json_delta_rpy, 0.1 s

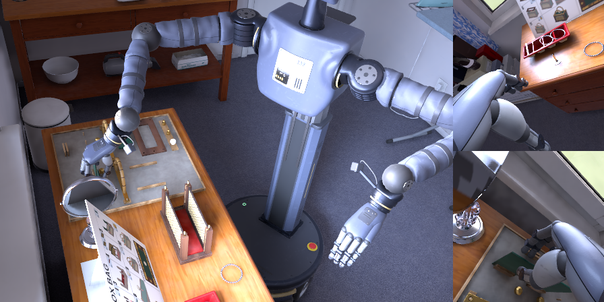R 657 -328 117, 0 0 -100, 86 -51 0, 22, tips 15 28 124, 23 66 126, 7 65 125, -10 40 66, -21 39 60. L 461 419 223, 0 0 -100, -99 17 0, 96, tips 15 12 123, 21 -106 124, 4 -106 125, -13 -107 122, -28 -104 102. Base. Camera 1311 552 1202, -63 -40 -67, -60 79 9

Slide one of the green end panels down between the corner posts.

{"right": {"position": {"x": -0.1, "y": -0.1, "z": -0.9}, "grip": 0.22}}
